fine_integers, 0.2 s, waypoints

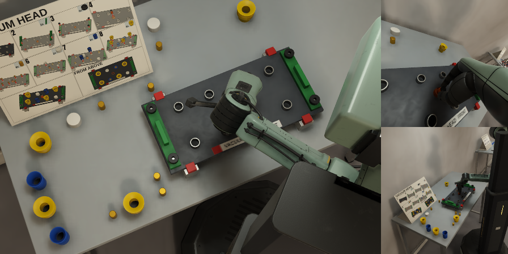R 236 267 933, 0 0 -100, 100 1 0, 4, tips 20 39 148, 22 70 150, 8 54 76, -14 52 67. Base. Camera -296 164 2245, 30 13 -94, 41 -91 1
23584,26686,93331,22050,22356,7,378,1964,3914,14828,2166,7027,14983,840,5377,7621,-1426,5222,6718,0,0,0

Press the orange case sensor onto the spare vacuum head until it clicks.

23621,26607,93405,22063,22355,8,454,1960,3841,14820,2146,7040,15008,838,5382,7616,-1430,5230,6721,11,0,-5
